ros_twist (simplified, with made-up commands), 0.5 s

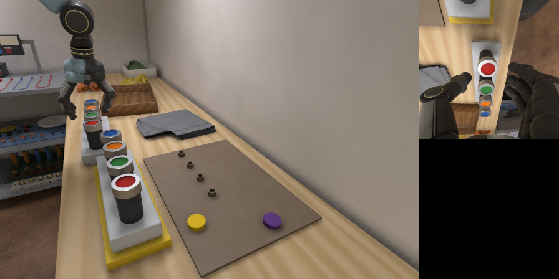R 583 -69 996, 9 17 -98, -53 84 10, 78, tips 0 -51 176, 30 49 178, 0 51 178, -30 50 178. Camera -123 -554 1279, 88 9 -46, 11 -99 2

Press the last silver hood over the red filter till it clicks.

twist: {linear: {x: -0.056, y: 0.005, z: 0.144}, angular: {x: 0.00, y: 0.00, z: 0.00}}
gripper: {position: 0.077}
thumb: {thumb_x: 0.000, thumb_y: 0.000, thumb_z: 0.000}
index: {index_x: 0.000, index_y: 0.000, index_z: 0.000}
middle: {middle_x: 0.000, middle_y: 0.000, middle_z: 0.000}
ring: {ring_x: 0.000, ring_y: 0.000, ring_z: 0.000}
